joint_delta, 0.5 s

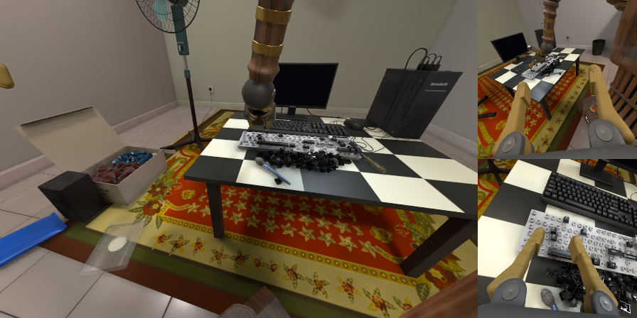R joints 114 4 -5 97 -131 -37 -14, 556 -404 509, 58 -55 -61, -69 -72 0, 44. L joints 115 33 29 86 38 -72 57, 453 104 691, -20 -97 -12, -97 19 12, 100. Torso joints 33. Camera 139 -48 700, 71 -46 -53, -54 -84 0

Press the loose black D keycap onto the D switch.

R590481512605502507501500 L500500500501500501500500
